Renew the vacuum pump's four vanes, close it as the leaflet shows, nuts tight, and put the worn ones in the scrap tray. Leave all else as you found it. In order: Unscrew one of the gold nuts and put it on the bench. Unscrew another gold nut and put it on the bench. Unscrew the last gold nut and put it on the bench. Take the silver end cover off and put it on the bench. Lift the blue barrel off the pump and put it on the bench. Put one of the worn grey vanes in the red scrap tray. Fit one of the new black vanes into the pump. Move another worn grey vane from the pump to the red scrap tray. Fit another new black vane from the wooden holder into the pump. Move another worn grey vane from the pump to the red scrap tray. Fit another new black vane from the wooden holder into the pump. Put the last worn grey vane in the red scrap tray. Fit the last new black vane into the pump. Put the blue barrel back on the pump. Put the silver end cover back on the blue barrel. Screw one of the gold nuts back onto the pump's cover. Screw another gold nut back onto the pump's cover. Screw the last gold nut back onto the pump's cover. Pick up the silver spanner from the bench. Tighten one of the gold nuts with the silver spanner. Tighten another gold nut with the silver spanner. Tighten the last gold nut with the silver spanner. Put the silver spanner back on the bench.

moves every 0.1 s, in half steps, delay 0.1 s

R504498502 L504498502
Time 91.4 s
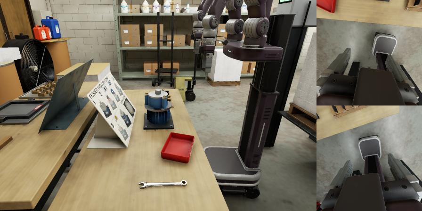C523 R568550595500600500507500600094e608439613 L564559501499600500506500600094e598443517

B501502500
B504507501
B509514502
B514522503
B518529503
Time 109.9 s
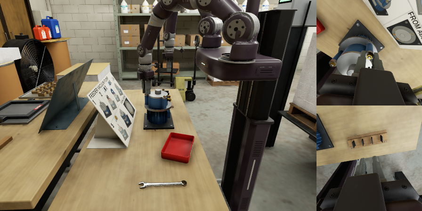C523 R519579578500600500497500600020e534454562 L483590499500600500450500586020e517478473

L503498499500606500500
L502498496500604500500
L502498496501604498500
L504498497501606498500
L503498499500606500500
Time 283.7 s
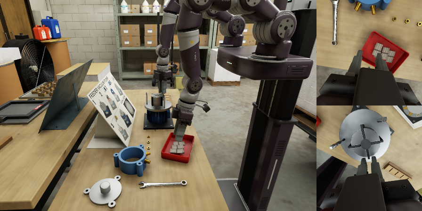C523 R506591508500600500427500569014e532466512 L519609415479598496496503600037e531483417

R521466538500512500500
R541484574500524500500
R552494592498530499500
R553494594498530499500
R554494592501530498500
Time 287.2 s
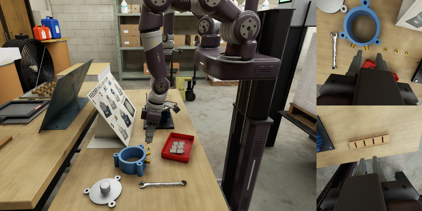C523 R517581576500600500497500600020e529455567 L489609414480598496496503600037e502483416

hold
hold
hold
hold
hold
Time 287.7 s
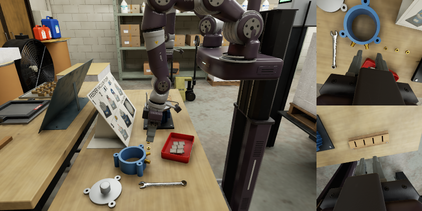C523 R518581576500600500498500600020e528455567 L490609414480598496496503600037e502483416

hold
Re505502494 L462504487501500494505
L416510475503500486500
L400512467503500481500
L400510467502500483500
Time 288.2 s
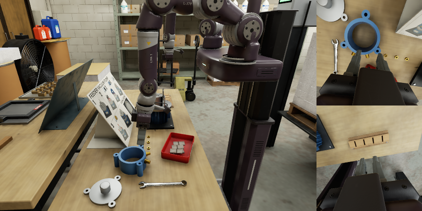C523 R518580577500600500498500600020e529455566 L479610411487599497496502600042e501485415

L403512471504500484500
L412512474503500486500
L445514481502498492500
L476520490502498496500
L493524496500500500500
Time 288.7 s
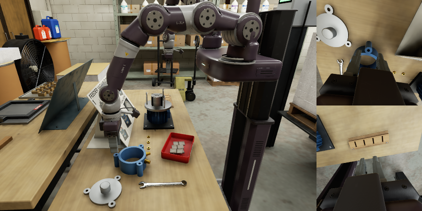C523 R518581576500600500497500600020e529455566 L457614404500600500496500600042e497499413

L500524500
L502514501
hold
hold
hold
hold
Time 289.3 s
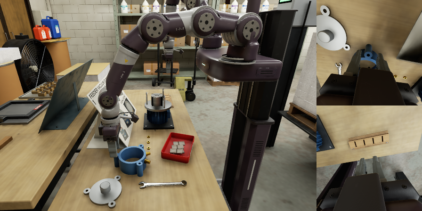C523 R518581576500600500498500600020e529455566 L456618404500600500496500600042e496505413

hold
L502498496
hold
L504498497
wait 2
L498518499
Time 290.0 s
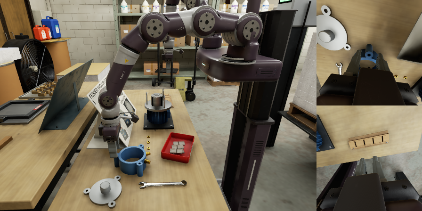C523 R518581576500600500498500600020e529455566 L456618404500600500496500600042e496505413

L496538500
L497548501
L500548500
L503542499
L503534499
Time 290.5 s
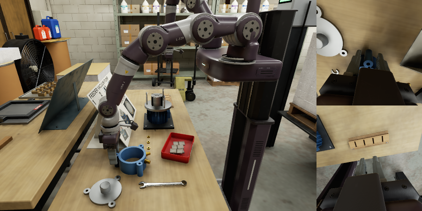C523 R518581576500600500497500600020e529455566 L455628404500600500496500600042e497515413

L503518499
hold
hold
L502498501500500500460
L503498499500500500460
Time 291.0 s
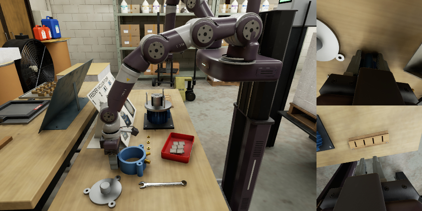C523 R518581576500600500498500600020e529455566 L455633404500600500496500600042e497521413

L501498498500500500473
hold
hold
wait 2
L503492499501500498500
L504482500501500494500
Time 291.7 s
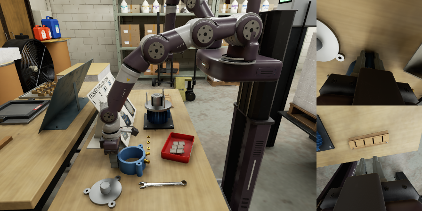C523 R518581576500600500498500600020e529455566 L455633404500600500496500600023e497521413

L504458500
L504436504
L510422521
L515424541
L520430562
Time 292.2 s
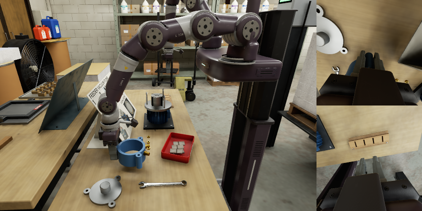C523 R518580576500600500498500600020e529455566 L456620407501600500496500600026e496504415

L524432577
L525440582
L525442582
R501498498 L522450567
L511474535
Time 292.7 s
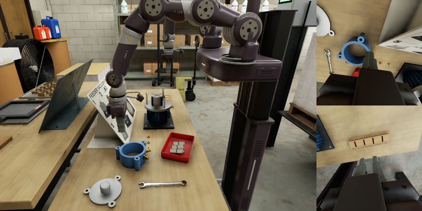C523 R518581577500600500498500600020e529455566 L461604426501600500496500600000e498488427

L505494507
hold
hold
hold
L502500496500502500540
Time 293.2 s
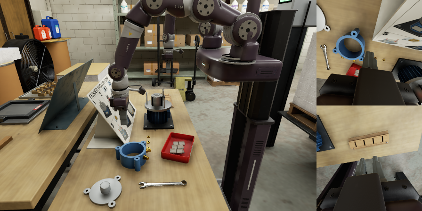C523 R518581576500600500497500600020e529455566 L463601430502600500496500600000e498485430

L492514480499508502540
L481530461501514503532
L478538451501516503500
L478538451501516503500
L480538456499516502500
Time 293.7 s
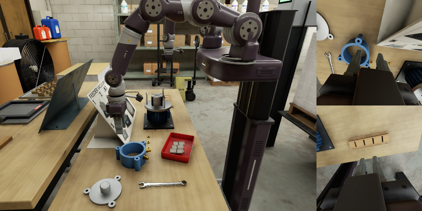C523 R518581577500600500497500600020e529455566 L459607423501600500505500600042e497491425

L483538462498514504500
L491538478
L499536493
L501522498
hold
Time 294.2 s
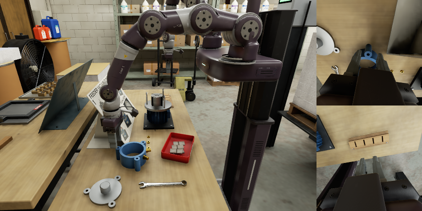C523 R518581576500600500498500600020e529455566 L455617416500600500514500599042e495504420

L503498499
hold
hold
hold
L501520498
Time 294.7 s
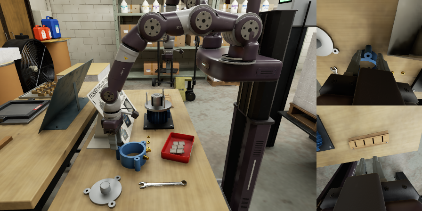C523 R518581576500600500498500600020e529455566 L455618416500600500514500599042e495504421

L500540496500502500500
L502550496
L503548499
L503542499
L503530499
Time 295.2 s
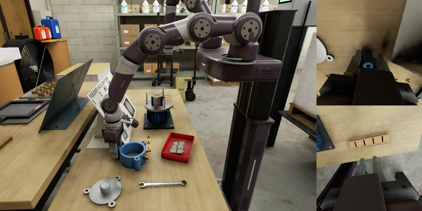C523 R518581576500600500497500600020e529455566 L455630415500600500515500599042e496515420

L503516499
hold
hold
L501498498502500501460
L501498498500500500460
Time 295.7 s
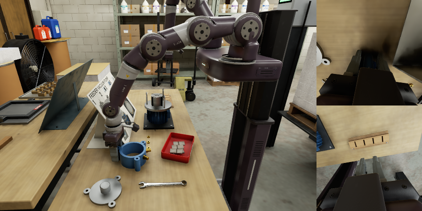C523 R518581576500600500498500600020e529455566 L455633415500600500515500599042e496520420

L503498499500500500470
hold
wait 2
L503492499499500497500
L503482499501500494500
L503456499
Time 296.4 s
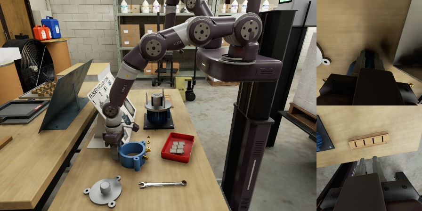C523 R518581576500600500498500600020e529455566 L455632415501600500515500599023e496519420

L504432502
L508418511
L512418524499498497500
L517422547500496496500
L522424567500496496500
